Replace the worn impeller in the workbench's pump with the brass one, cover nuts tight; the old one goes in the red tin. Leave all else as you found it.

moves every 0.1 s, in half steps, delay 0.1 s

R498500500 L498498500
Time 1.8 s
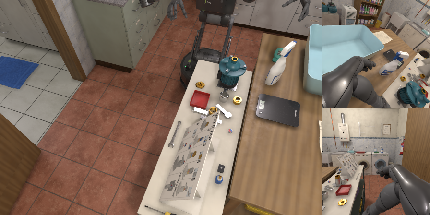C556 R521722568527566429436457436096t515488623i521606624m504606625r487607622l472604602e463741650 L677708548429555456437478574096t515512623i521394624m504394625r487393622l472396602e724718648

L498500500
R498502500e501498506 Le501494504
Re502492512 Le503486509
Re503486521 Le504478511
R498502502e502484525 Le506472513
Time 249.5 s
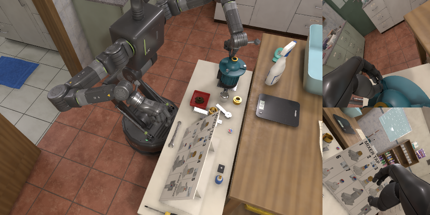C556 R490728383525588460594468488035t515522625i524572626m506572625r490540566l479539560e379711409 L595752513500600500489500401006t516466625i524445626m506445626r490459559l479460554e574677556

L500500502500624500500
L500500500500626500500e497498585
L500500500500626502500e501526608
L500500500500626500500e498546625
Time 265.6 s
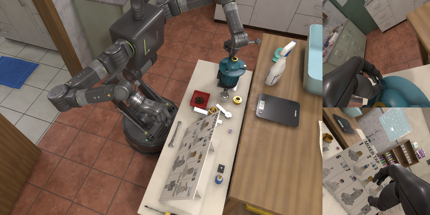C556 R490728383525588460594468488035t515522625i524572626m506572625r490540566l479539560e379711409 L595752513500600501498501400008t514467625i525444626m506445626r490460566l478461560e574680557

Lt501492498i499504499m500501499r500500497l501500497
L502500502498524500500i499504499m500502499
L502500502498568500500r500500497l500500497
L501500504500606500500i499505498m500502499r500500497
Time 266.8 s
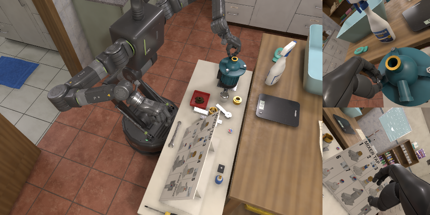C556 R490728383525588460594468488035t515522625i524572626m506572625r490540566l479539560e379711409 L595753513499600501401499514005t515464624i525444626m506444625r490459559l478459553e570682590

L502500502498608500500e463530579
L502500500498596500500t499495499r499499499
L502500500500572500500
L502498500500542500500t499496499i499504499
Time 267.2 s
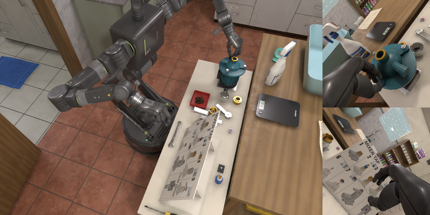C556 R490728383525588460594468488035t515522625i524572626m506572625r490540566l479539560e379711409 L595752513500600500432500573005t515464624i525444626m506444625r490458558l478459553e564690606

L502498500500514500500t500498500i499501500m500501500
L500498500500494500500t500501500i500499500m500499500r501501501
L500498500500462502500i500499500e507506493
L500496500500430502500t500502500i500498500m500498500
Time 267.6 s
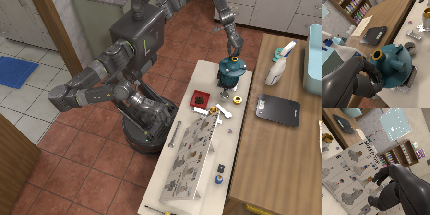C556 R490728383525588460594468488035t515522625i524572626m506572625r490540566l479539560e379711409 L595752513500600500438500579007t515465625i525442626m506443625r490458559l478459553e563691608

L500496500500404500500t500503500i500498500m500498500
L502498498500388498500t500505500i500495500m500495500
L502498498500378498500i499493499m500495500r500500502l500501502
L502498498500374500500i499496499m500496500r499500504l501503503
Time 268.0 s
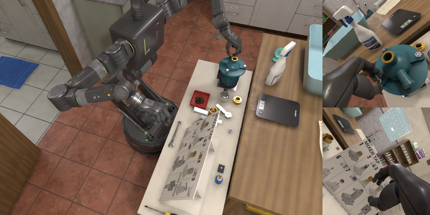C556 R490728383525588460594468488035t515522625i524572626m506572625r490540566l479539560e379711409 L595752513500600500404500528015t515469624i525438626m506439625r491459559l478459553e567690601

L502500498500374500500m500498500l501502503e536476378
L502500500502374500500r500499503l501501503
L500500500502372500500r500500502l500500502e520488386
L500502502502372502500r500500502l500500502e509480394
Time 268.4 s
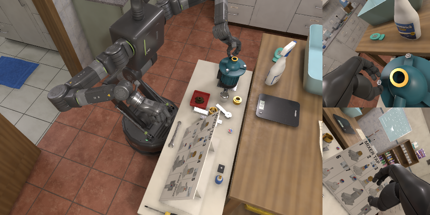C556 R490728383525588460594468488035t515522625i524572626m506572625r490540566l479539560e379711409 L596752513500600500414500450019t515470624i524435625m506436625r490459563l479461557e574686580

L500502500502372502500l500500502e499470403
L500502502502374500500r500501501e493470414
L500500500500390500500t500495500i500504500m500504500r500501501l500500501e490472434
L502500502500432498500m500505500r500501501
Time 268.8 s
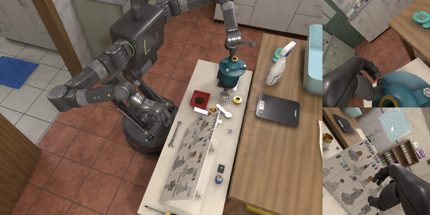C556 R490728383525588460594468488035t515522625i524572626m506572625r490540566l479539560e379711409 L595752513500600500478500402019t515470624i524435625m506436625r490459565l479461559e575682561

Lt500495500i500505500m500505500
Lt500495500i500505500m500505500
Lt500500499i500505500m500505500
L500500502t500500499i500505500m500505500
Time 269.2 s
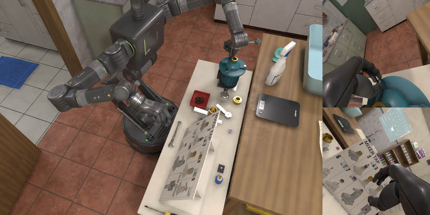C556 R490728383525588460594468488035t515522625i524572626m506572625r490540566l479539560e379711409 L595752513501600500498500400009t515466625i524442625m506443625r490460566l478461559e574680557

Li500505500m500501500
Lt500496499i499501499m500501499
Lt501491498i499502498m500503498r500499498l501499498
Lt501493499i499501499m500502499r500500497
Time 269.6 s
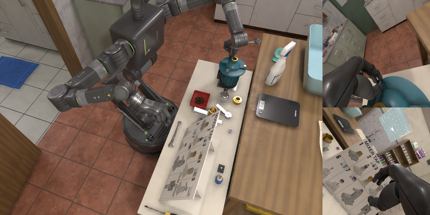C556 R490728383525588460594468488035t515522625i524572626m506572625r490540566l479539560e379711409 L595752513500600500498500400008t515467624i524444626m506444625r490460566l478461559e574680557

L500500502500518502500t501495499r500500497l501500497
L502500502500558502500r500500497l500500498
L502500502500598500500t500496499i499503499l500499498e493476541
L502500502498622500500t500495499i499504499r500499498
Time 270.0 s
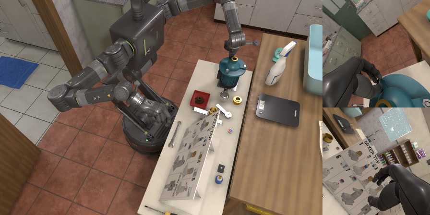C556 R490728383525588460594468488035t515522625i524572626m506572625r490540566l479539560e379711409 L595752513499600500476500403007t516465624i524443626m507445625r490460562l479461556e574679558

L502500502500626500500m500502499r500499498l500499499
L500500502500628500500t499494499l500500499
L500500502500626500500t499494498m500502499r500499498l500500499e490520612
L500500502500626500500i499505498l500500499e488544630
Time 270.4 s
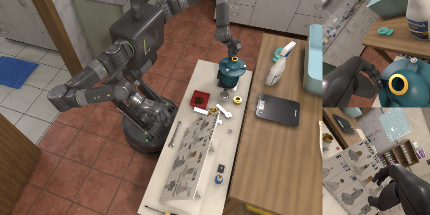C556 R490728383525588460594468488035t515522625i524572626m506572625r490540566l479539560e379711409 L595752513500600500413500451006t516465625i524443626m506445625r490459560l479459554e573676571

L502500502500624500500
L502498502500626500500
L500500502500622500500
L500500502498612500500
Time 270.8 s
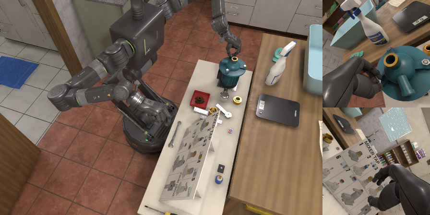C556 R490728383525588460594468488035t515522625i524572626m506572625r490540566l479539560e379710409 L595752513500600501404499529005t516464624i524443626m506445625r490458559l478459554e569684594

L500500500498600502500
L502500500498578502500
L502498500498548500500t499497499i499504499r500500499l500500499
L500498500498522500500i499505498m500503499
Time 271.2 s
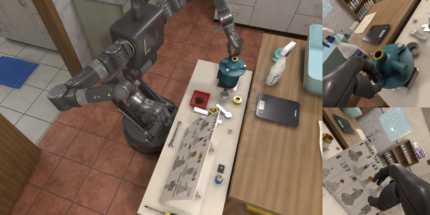C556 R490728383525588460594468488035t515522625i524572626m506572625r490540566l479539560e379710409 L595753513500600500438500578005t515464624i524442626m506445625r490458559l478459554e563691607

L500498500500508500500
L500500500m500502499l501500500
hold
Lt500496499m500503499
L500500500500498502500t500497499i500503499m500502499
L500500500500492502500t500499500i500501500m500501500
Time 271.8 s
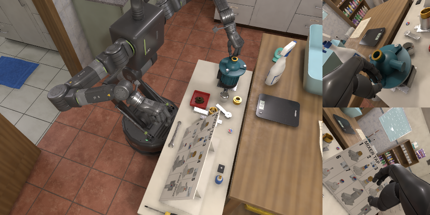C556 R490728383525588460594468488035t515522625i524572626m506572625r490540566l479539560e379710409 L595752513501600500443500582005t515464624i524443625m506445625r490458558l479459553e563692608

L500498500500480500500t500501500i500499500m500499500
L498498500502452500500t500502500i499498500m500498500e510508489
L500496500502422500500t500502500i500498500m500498500
L500498500500398500500t500503500i500498500m500498500
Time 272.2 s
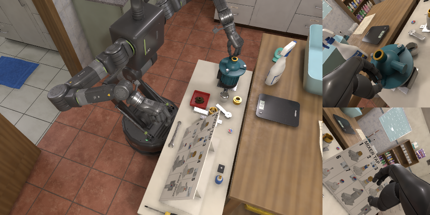C556 R490728383525588460594468488035t515522625i524572626m506572625r490540566l479539560e379711409 L595752513500600500432500574008t514465624i524442625m506443625r490458558l479459553e563692607

L502496500500386500500t500504500i500495500m500494500r500501502l500501501
L502498498500376500500m500492499r500500503l500501504
L502498498500372500500m500495500r500500504
L502500498500372498500r500500504l500501504e536480376
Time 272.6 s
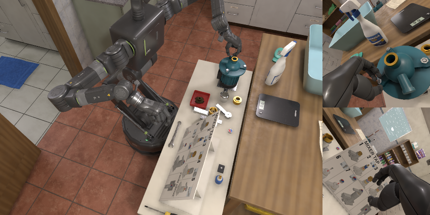C556 R490728383525588460594468488035t515522625i524572626m506572625r490540566l479539560e379711409 L595752513499600500401499512017t514469624i524437625m507437625r490459560l479460554e570689595

L502500500502374500500r500500502
L500500500502374500500m500501500r500500502l500500502e515474383
L500504500502374502500r500500502e503464391
L500502500502372500500t501501501e494456400
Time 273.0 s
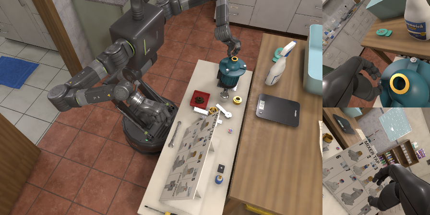C556 R490728383525588460594468488035t515522625i524572626m506572625r490540566l479539560e379710409 L595752513500600500423499436019t514470624i524436625m507435625r490459564l478461558e576687574

L502500500500372500500i500501500m500501500r500501502l501500501e493472418
L502500502500402500500t500496500i500505500m500505500
L502500502500446500500t500494500m500505500
Li500505500m500505500
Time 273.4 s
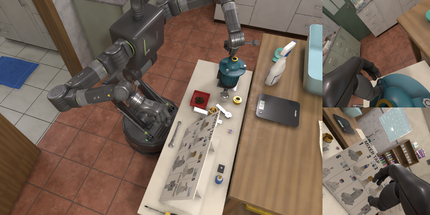C556 R490728383525588460594468488035t515522625i524572626m506572625r490540566l479539560e379710409 L595752513500600500490500400017t515470625i524438626m507437625r490460566l479461560e575681558

Lt500495500i500505500m500505500
Lt500500499i500505500m500505500
Li500506500m500506500
Lt500496499i499502499m500501499
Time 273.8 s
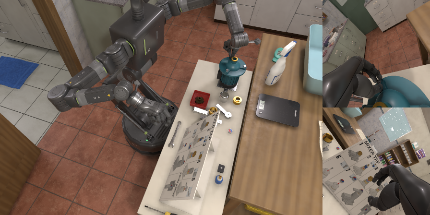C556 R490728383525588460594468488035t515522625i524572626m506572625r490540566l479539560e379710409 L595752513500600500498500400008t515466625i524443626m507444626r490460566l479461560e575681557

Lt501490498i499503498m500502498r500500498l500500498
Lt501489498r500500497
Lt501491498l500500497
L502500502500528500500t502493498i499504499r500500497e495484505
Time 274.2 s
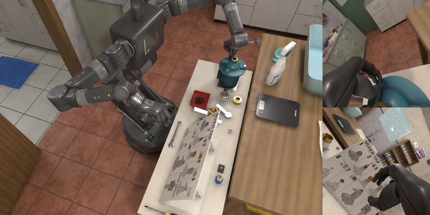C556 R490728383525588460594468488035t515522625i524572626m506572625r490540566l479539560e379710409 L595752513500600500498500400006t514465624i524443626m507445625r491460564l479461558e575681557

L504500503500572500500t502495499r499500497l500500498
L501500504500610500500l500499498
L501500504500624500500t501494498r500499498
L502500502500626500500t500493498i499505498l500499498e491486582
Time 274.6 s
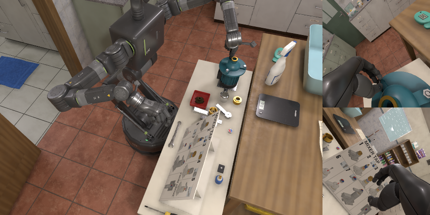C556 R490728383525588460594468488035t515522625i524572626m506572625r490540566l479539560e379710409 L595752513500600500461500408006t516465625i524443626m507445625r490460561l479460555e574678561

L502500500500626500500r500499498
L500500500500626500500t499493498e488522614
L500500500500624500500
L500500500500624500500r500499499e477560632
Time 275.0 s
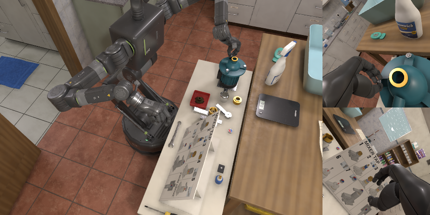C556 R490728383525588460594468488035t515522625i524572626m506572625r490540566l479539560e379711409 L595752513500600500406500466005t516464624i524444625m507445625r490459559l478460554e572678579

L502500502500626500500
L502500502500620500500
L500500500500608500500
L500500500500594500500
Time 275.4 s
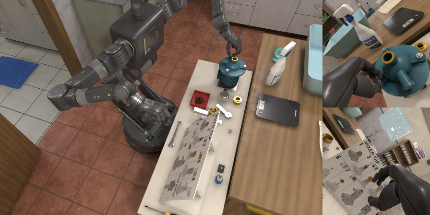C556 R490728383525588460594468488035t515522625i524572626m506572625r490540566l479539560e379710409 L595753513500600501410499544005t516464624i525443626m507445625r490458558l478460553e566688601

L500500500498568500500
L500500500498540500500t499496499i499504499
L500498500498512502500t500498500i499502500m500501500
L500498500500492502500t500501500i500499500m500499500
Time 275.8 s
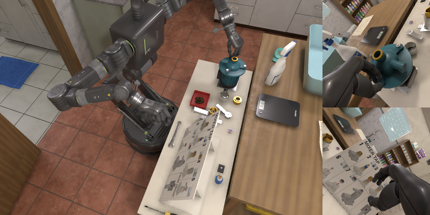C556 R490728383525588460594468488035t515522625i524572626m506572625r490540566l479539560e379710409 L595752513501600500440500580005t516464624i525443626m507444625r490458558l478460553e563692608

L500498500502460502500t500501500
L500498500502428500500t500502500i500498500m500498500e519500469
L500496498500402500500t500503500i500498500m500497500
L502498498500386500500t500505500i500494500m500494500r500500501l500500501
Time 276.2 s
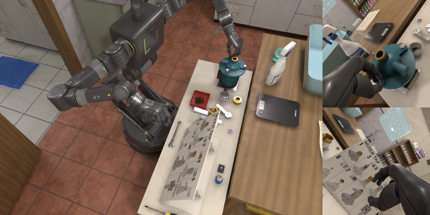C556 R490728383525588460594468488035t515522625i524572626m506572625r490540566l479539560e379710409 L595752513499600501425499566008t515465624i525441626m507442625r490458558l478460553e564692606

L502498498500376500500i499494499m500493500r500500502l500501502e543466395
L502498498500372498500t500503500i499496500m500496500l501501504
L502498498502372498500i499499500r500500502l501501504
L502498498502374500500r500500502l501500504e527484379
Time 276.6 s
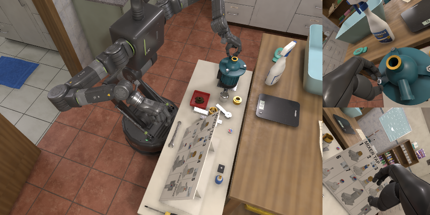C556 R490728383525588460594468488035t515522625i524572626m506572625r490540566l479539560e379711409 L595752513499600499400499496019t515470624i524435625m507436625r490458560l478460556e571688590

L500502500502372502500l500500502e518482385
L500502502502374500500r500500502e507474392
L500502502502374500500e498466400
L502502502502374500500r500500502e491466414
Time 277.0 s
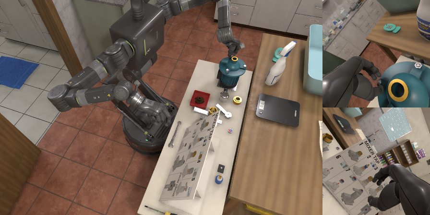C556 R490728383525588460594468488035t515522625i524572626m506572625r490540566l479539560e379711409 L595752513500600500435499424020t515470624i524435626m507436625r490458563l479461559e576685569

L502500502500394500500t500495500i500506500m500505500r500502503l500500501e491476440
L502500500500438500500
Lt500495500i500506500m500505500
Lt500495500i500507500m500506500
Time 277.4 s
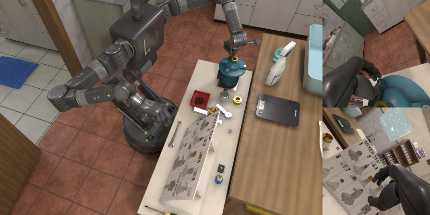C556 R490728383525588460594468488035t515522625i524572626m506572625r490540566l479539560e379710409 L595752513500600500496500400013t515467624i524440626m507439626r490460566l478461560e574680557

L499500504500500500500t500499500i500506500m500506500
Li500502499m500506499
Lt501495499i499504499m499501499l501500499
Lt501490497i499505498m499501498r500500497l501500497
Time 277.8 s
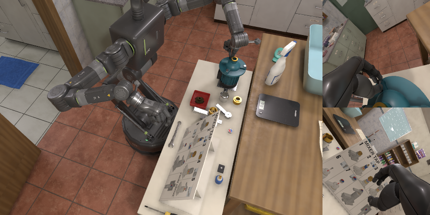C556 R490728383525588460594468488035t515522625i524572626m506572625r490540566l479539560e379710409 L595752513500600500498500400007t515467625i524444626m507445626r490460566l478461560e574680557

L502502500500522500500
L502502502500564500500t501490497m500502499r500500497l500500497
L502500502500602500500t501492498i499506498r500500497l500500498
L499500504500622500500e492476564
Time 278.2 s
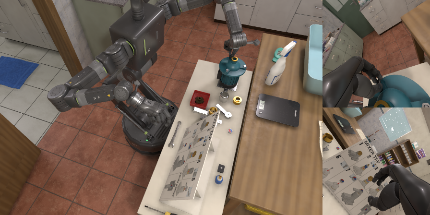C556 R490728383525588460594468488035t515522625i524572626m506572625r490540566l479539560e379710409 L595752513500600500483500401005t515465624i524444626m506445625r490460563l479461557e574679558

L501500504500628500500t500493498r500500497l500499498
L502500502500628500500
L502500502500626500500e492528616
L500500502500626500500t498493498r500499499l500499498
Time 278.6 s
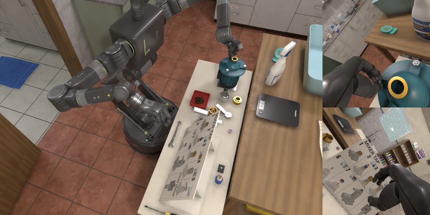C556 R490728383525588460594468488035t515522625i524572626m506572625r490540566l479539560e379711409 L595752513500600500417500444004t516464624i525445626m506445625r490460560l479460554e573676572

L500500502500626500500e479560634
L500500502500626500500
L502500502498620500500i498505498r499499499
L502502502498610500500
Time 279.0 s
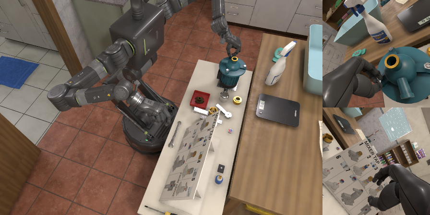C556 R490728383525588460594468488035t515522625i524572626m506572625r490540566l479539560e379710409 L595752513500600501402500521003t515463624i525445626m506445625r490459559l478459553e569685595

L502502502500598502500
L502500500500574502500e483512530
L502500500498546502500
L502500500498520500500
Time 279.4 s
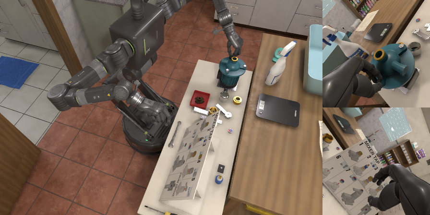C556 R490728383525588460594468488035t515522625i524572626m506572625r490540566l479539560e379710409 L595752513500600501435499576003t515463624i524445626m506444625r490458558l478459552e563691607

hold
L502500500500502500500
hold
hold
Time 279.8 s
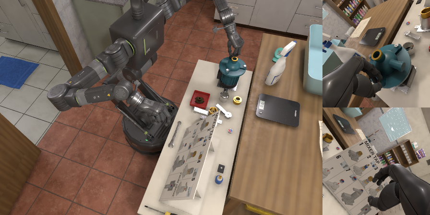C556 R490728383525588460594468488035t515522625i524572626m506572625r490540566l479539560e379710409 L595752513500600500442500582003t514463624i524445626m506444625r490458558l478459552e563691608

hold
L502500500500494500500t500497499i499503499
L502500500500484500500t500499500i500501500m500501500
L500500500500454500500t500501500i500499500m500499500e510508485
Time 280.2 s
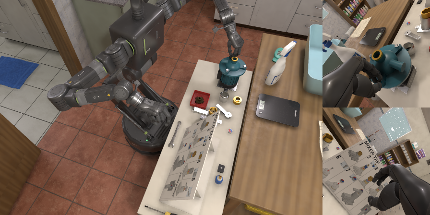C556 R490728383525588460594468488035t515522625i524572626m506572625r490540566l479539560e379710409 L595752513500600500441500581003t514463624i524445626m506444625r490458558l478459552e563691608

L500498500500424502500t500502500i500498500m500498500
L502498500500398500500t500502500i500497500m500497500
L502498500500386500500t500503500i500497500m500498500
L502498498500376500500t500506500i500492500m500494500r500500502l500500502e543468395
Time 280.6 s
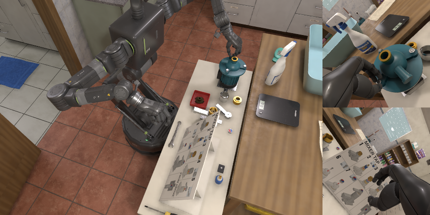C556 R490728383525588460594468488035t515522625i524572626m506572625r490540566l479539560e379710409 L595752513500600500410500543008t514465624i525442626m506442625r490458558l478459552e566691604

L502498498500374500500t501505500i500492499r500500503
L502498498502372500500i499495500r500500504l501502503e534472374
L500498498502374500500i499499500r500500503l501502503
L500500500502374500500l500500503e518488387
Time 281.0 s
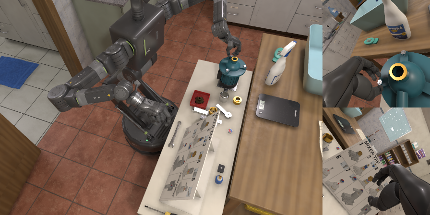C556 R490728383525588460594468488035t515522625i524572626m506572625r490540566l479539560e379711409 L595752513500600500407500464019t515470624i524435625m506436625r490459562l478460555e573687584

L500502500500374500500i500501500r500500502l500500503e506476398
L500502502500372500500r500500502e495460404
L500502502500372500500e491466416
L502500502500398500500t500496500i500505500m500505500r500501502l501501501e491476440
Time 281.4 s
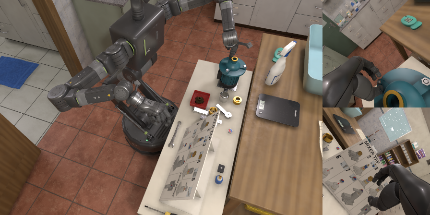C556 R490728383525588460594468488035t515522625i524572626m506572625r490540566l479539560e379711409 L595753513500600500463500407019t515470624i524436626m506436625r490459564l478460559e575682564

L502500500500442500500
Lt500496500i500506500m500505500
Lt500496500i500506500m500505500
Lt500496500i500506500m500505500
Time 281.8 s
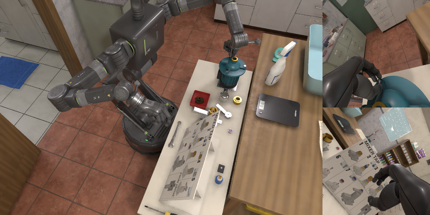C556 R490728383525588460594468488035t515522625i524572626m506572625r490540566l479539560e379710409 L595752513500600500498500400010t515467624i524442626m506442625r490460566l479461560e574680557

Lt500501500i500506500m500505500
Lt500498499i499503499m500501499
Lt500493498i499504498m500502498r500500499l500499499
Lt501491498r500500497l500500497
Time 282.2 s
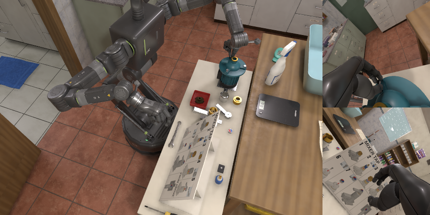C556 R490728383525588460594468488035t515522625i524572626m506572625r490540566l479539560e379710409 L595752513500600500498500400007t515467624i524445626m506445625r490460566l479461560e574679557

hold
L500500502500524500500i499504498r500500497l501500497
L502500502500568500500i498505498m500503499r500500497
L502500502500606500500t500494498l501499498
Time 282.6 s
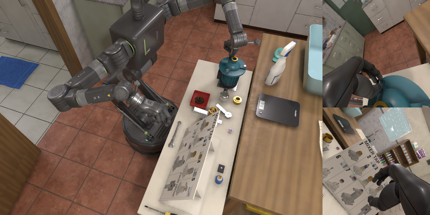C556 R490728383525588460594468488035t515522625i524572626m506572625r490540566l479539560e379710409 L595752513500600500489500401005t515465624i524444626m506445625r490460562l479461556e574679557

L502500502500622500500r500499497l500499498e492478562
L502500502500626500500
L500500502500626500500e492506600
L500500502500626500500m500501500r500499499l500499499
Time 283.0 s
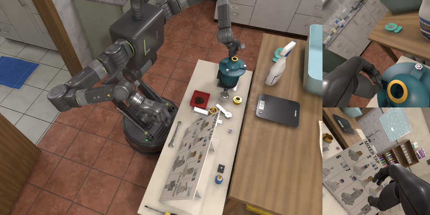C556 R490728383525588460594468488035t515522625i524572626m506572625r490540566l479539560e379711409 L595752513500600500422500437005t516465624i524444626m506445625r490459559l479460554e573676567

L500500502500626502500e484542627
L500500502500626500500e475554632
L500502502500626500500
L500502502500620500500
